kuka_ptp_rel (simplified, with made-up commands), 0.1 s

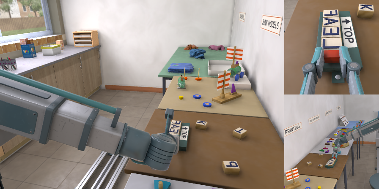R joints -13 68 65 55 72 -70 74, 573 332 730, 0 91 -41, 100 0 0, 25. Torso joints 550. Camera 664 -314 1152, -26 89 -36, 96 27 -4

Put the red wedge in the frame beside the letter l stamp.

PTP_REL {A1 -0.01, A2 -0.18, A3 0.2, A4 0.2, A5 0.07, A6 0.07, A7 -0.19}
GRIP(14.4)
